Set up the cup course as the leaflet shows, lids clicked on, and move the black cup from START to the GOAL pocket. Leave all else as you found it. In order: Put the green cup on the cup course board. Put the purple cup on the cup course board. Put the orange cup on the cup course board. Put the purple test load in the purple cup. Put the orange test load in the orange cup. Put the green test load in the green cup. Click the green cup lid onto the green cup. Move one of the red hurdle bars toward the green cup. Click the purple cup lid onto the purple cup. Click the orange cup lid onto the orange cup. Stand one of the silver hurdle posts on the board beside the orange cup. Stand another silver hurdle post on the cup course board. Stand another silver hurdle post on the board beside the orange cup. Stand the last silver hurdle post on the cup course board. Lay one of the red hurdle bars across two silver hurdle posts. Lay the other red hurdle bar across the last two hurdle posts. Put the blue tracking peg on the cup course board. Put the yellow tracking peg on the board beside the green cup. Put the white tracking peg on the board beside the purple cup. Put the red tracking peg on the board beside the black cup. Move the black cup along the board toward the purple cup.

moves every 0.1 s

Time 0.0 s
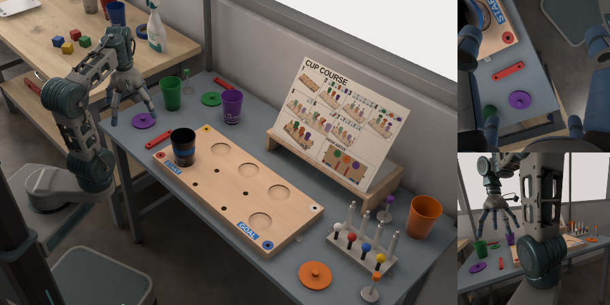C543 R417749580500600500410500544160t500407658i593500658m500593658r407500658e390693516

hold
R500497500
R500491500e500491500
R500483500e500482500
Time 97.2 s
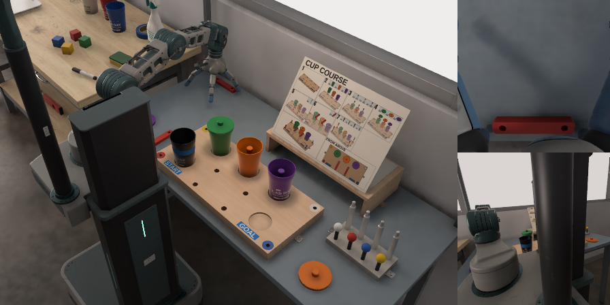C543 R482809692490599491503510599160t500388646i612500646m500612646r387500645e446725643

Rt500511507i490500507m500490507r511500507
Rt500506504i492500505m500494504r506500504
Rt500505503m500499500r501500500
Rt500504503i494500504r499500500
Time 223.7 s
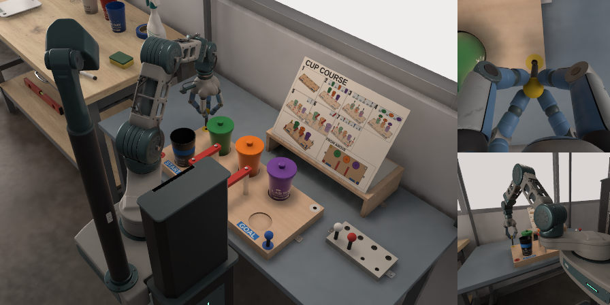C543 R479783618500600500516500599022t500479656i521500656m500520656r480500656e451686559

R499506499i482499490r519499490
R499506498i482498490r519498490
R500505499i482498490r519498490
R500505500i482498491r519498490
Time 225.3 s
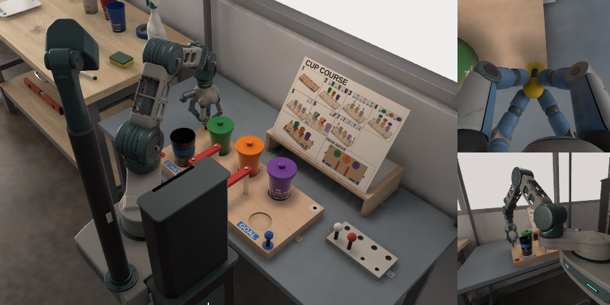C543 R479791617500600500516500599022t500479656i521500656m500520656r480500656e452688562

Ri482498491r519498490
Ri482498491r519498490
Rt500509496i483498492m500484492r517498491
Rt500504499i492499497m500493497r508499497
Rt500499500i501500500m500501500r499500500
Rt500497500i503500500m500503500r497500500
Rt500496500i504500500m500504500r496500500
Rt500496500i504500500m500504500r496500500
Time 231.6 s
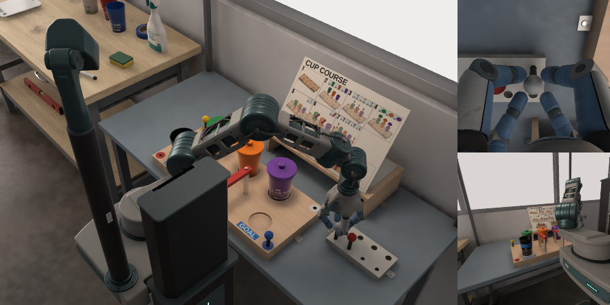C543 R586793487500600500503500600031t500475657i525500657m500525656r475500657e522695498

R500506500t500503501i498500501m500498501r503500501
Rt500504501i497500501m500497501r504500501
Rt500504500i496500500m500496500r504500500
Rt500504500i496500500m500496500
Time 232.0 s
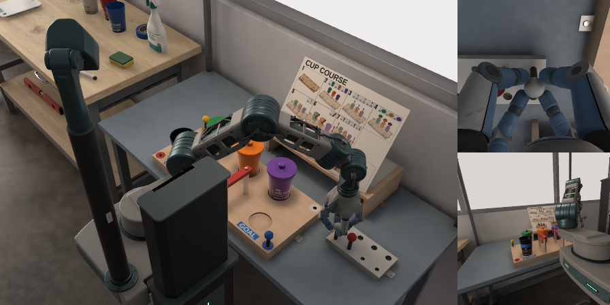C543 R586794487500600500503500600025t500478658i523500658m500523658r478500658e522696498

Rt500505497i493500496m500493496r508500496
Rt500509495i486500493m500486493r515500492
Rt500510495i484500492m500484492r516500492
Rt500510495i484500492m500484492r516500492
Rt500511495i482500491m500482491r518500491
Rt500512494i481500490m500481490r519500490
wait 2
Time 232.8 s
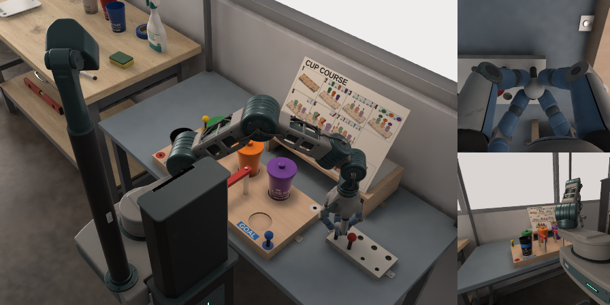C543 R586794487500600500503500600022t500480656i521500656m500521656r480500657e522696498

R500489499
R499478501
R497475506
R494479514
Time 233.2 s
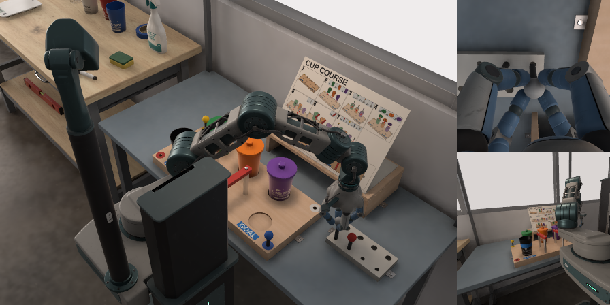C543 R585786488500600500504500600022t500480656i521500656m500521656r480500657e520693499

R488484529
R481488543
R478491550
R479493548
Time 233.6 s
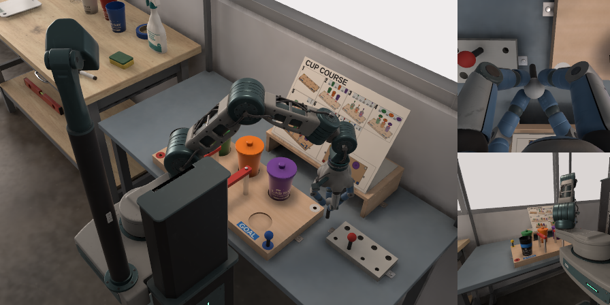C543 R578781504500600500503500600022t500480656i521500656m500521656r480500657e512688508

R484495537
R489496526
R494499513
hold
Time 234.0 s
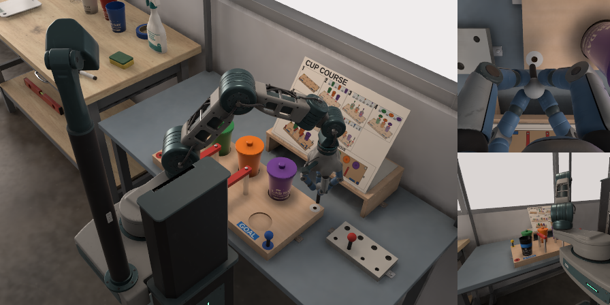C543 R573780516500600500504500600022t500480656i521500656m500521656r480500657e507686514

R500500500
hold
hold
R500501500
R499503499
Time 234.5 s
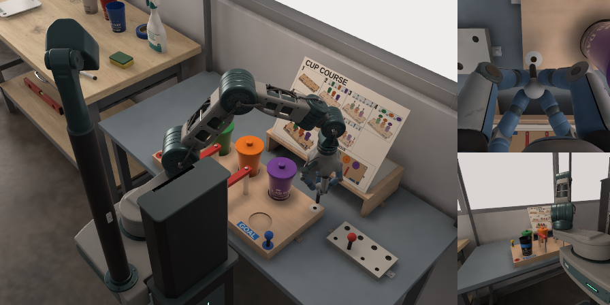C543 R573780516500600500503500600022t500480656i521500656m500521656r480500657e507686514

R498505499
R498505499
R498505500
R498506500
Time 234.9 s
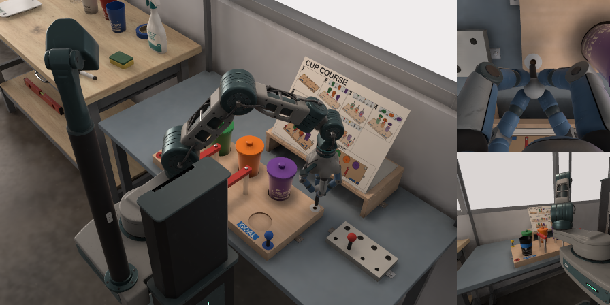C543 R573782516500600500503500600022t500480656i521500656m500521656r480500657e507687514

R498506499
R499505499
R499505500
R499506500
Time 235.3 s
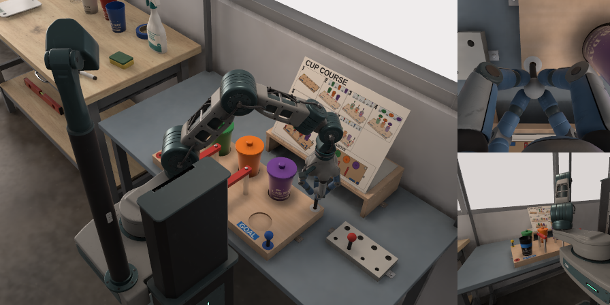C543 R572785516500600500503500600022t500480656i521500656m500521656r480500657e508687514

R499506500
R500505500
R500505500
R500506500
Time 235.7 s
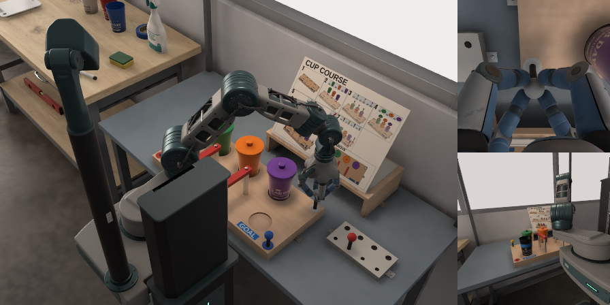C543 R572787516500600500503500600022t500480656i521500656m500521656r480500657e508688514

R500506500
R500506500
R500505500
R500505500
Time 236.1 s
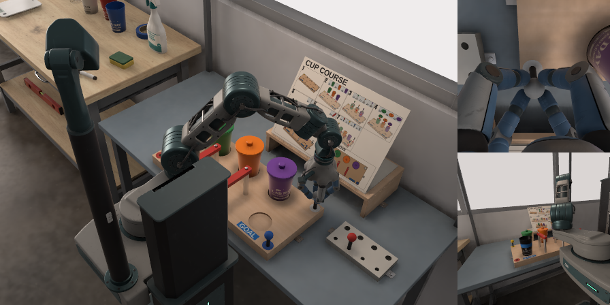C543 R572790516500600500503500600022t500480656i521500656m500521656r480500657e509689514

R500505499
R500506500
R500504500t500511495
hold
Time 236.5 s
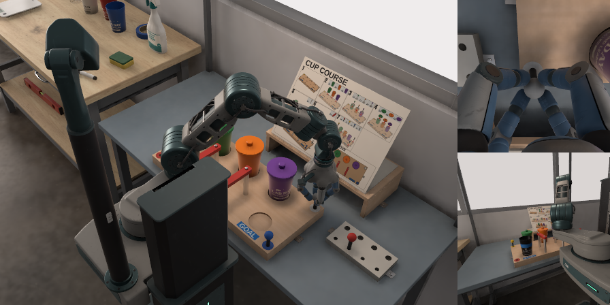C543 R572791516500600500503500600022t500480656i521500656m500521656r480500657e510690514

hold
Rt500507496i486500493m500486493r514500493
Rt500502499i496500498m500496498r504500498
Rt500499500i501500500m500501500r499500500
Rt500497500i503500500m500503500r497500500
R500501500t500495500i505500500m500505500r494500500
Rt500492500i507500500m500507500r492500500
Rt500494501
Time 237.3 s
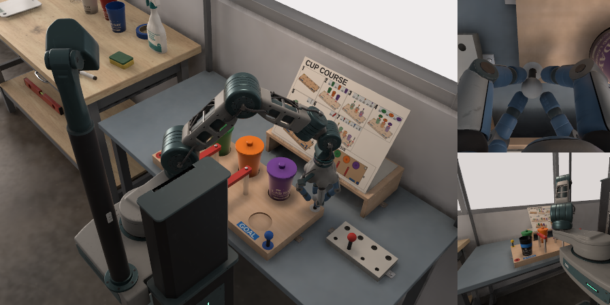C543 R572792516500600500503500600035t500473657i527500657m500527657r473500657e510690514

Ri503500501m500503501
hold
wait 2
R500489500
R500478499t500499500i501500500m500501500r499500500
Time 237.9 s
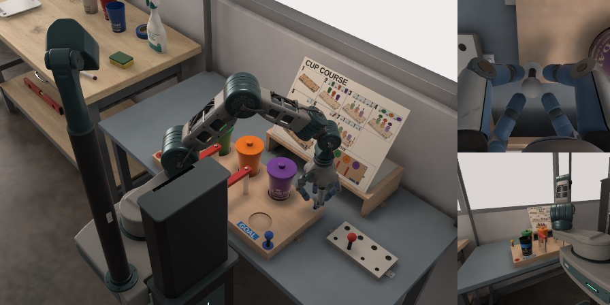C543 R572790516500600500503500600039t500471657i529500658m500529658r470500657e510689514

R502468495
R505464490
R511469483
R515479476
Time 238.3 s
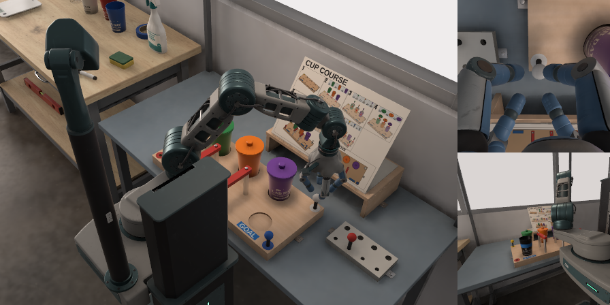C543 R574776512500600500503500600041t500470657i530500658m500530658r470500657e507686512

R520493467
R524503460
R526511457
R526515457
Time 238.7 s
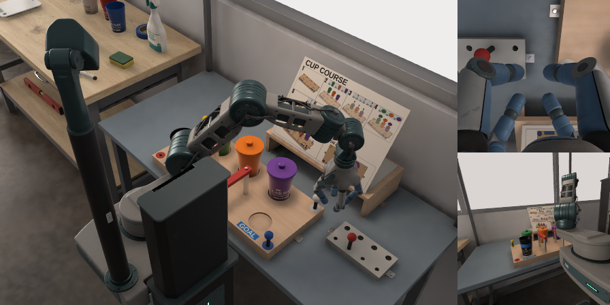C543 R584776496499600500503500600041t500470657i530500658m500530658r470500657e516690503

R524517459
R523516462
R518513470
R512508480
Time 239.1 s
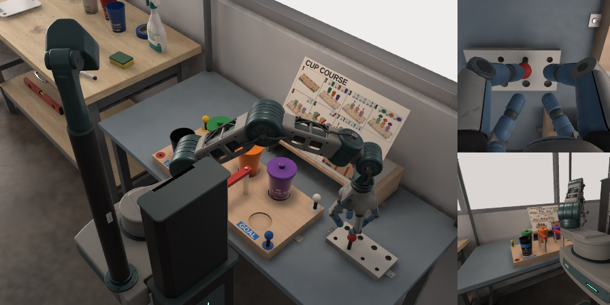C543 R593783480499600500504500600041t500470657i530500658m500530658r470500657e526697493

R505504491
R502501497
R500500499
hold
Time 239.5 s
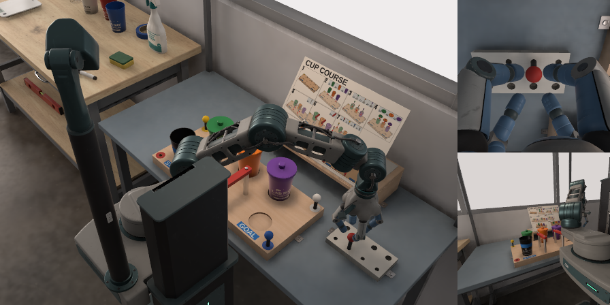C543 R595784477500600500503500600041t500470657i530500658m500530658r470500657e527698491

hold
R500507500t500502500i497500499m500497499r502500500
R500515500t500505498i491500497m500491497r507500498
R500518500t500502500i497500499m500497499r502500500
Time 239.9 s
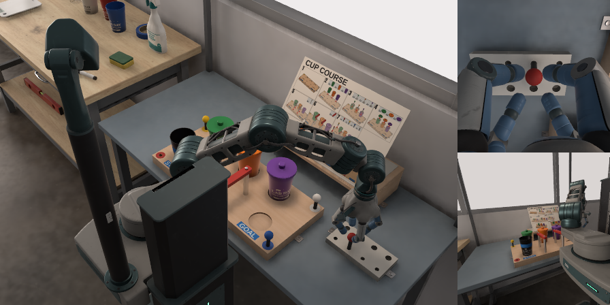C543 R595787477500600500503500600037t500472657i528500657m500527657r471500657e527699491

R500517500t500504499i493500498m500493498r506500498
R500513500t500507501i499500501m500498501r507500501
R500510500t500503500r502500501
R500505500t500503501i499500502m500499502r502500502
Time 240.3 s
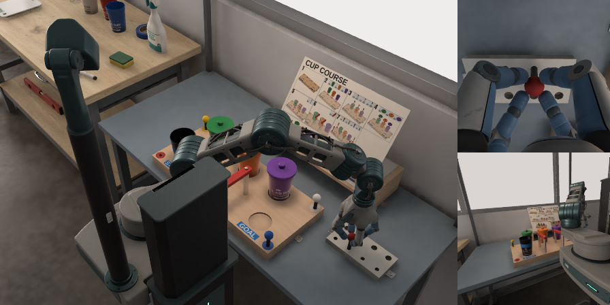C543 R595793477500600500503500600026t500478657i524500656m500523656r478500657e529702491

Rt500503500i497500501m500497501r503500501
hold
Rt500502499i496500498m500496498r504500498
Rt500507496i489500494m500488494r511500494
R500494500t500510494i484500491m500483491r516500491
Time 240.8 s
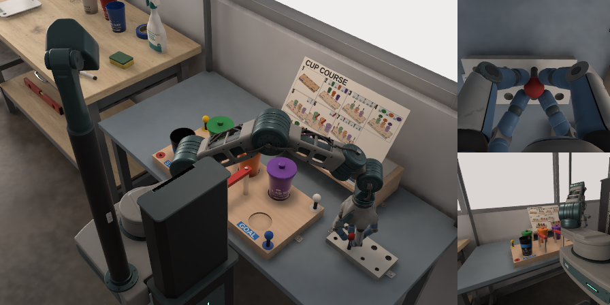C543 R595793477500600500503500600023t500479657i522500657m500521657r479500657e529702491

R500483500
R498468502t500511495i482500491m500481490r518500491
R495456504500499500500t500511495r518500490
R490450509i482500491m500481490
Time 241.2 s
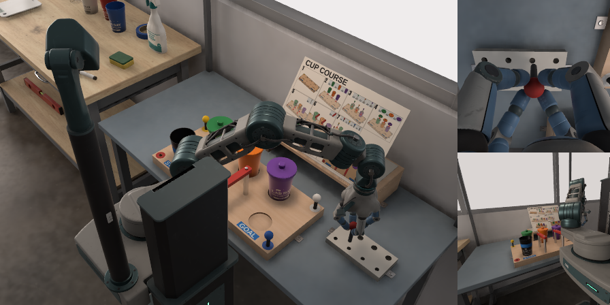C543 R593779478500600500503500600022t500480656i521500656m500521657r480500657e525697492

R483451516500498500500
R476456522500497501500
R469463527500497501500
R465471531500496501500
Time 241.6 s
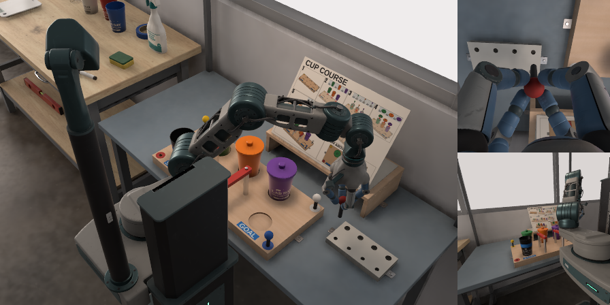C543 R583761488501600500499500600022t500480656i521500656m500521657r480500656e514687498

R461477534500496501500
R459482534500496501500
R458486534500496501500
R457489535500495501500
